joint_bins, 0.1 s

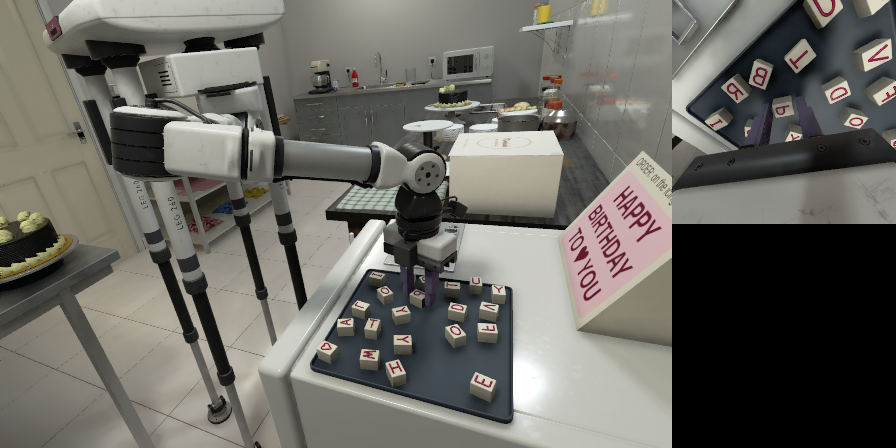R joints 51 101 -102 111 -84 76 -30, 703 20 27, -1 0 -100, 100 -3 -1, 34. Torso joints 649. Base. Camera 989 -406 409, -68 60 -42, 70 70 -12

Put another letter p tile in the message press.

128 128 128 128 128 128 128 47 128 128 128 128
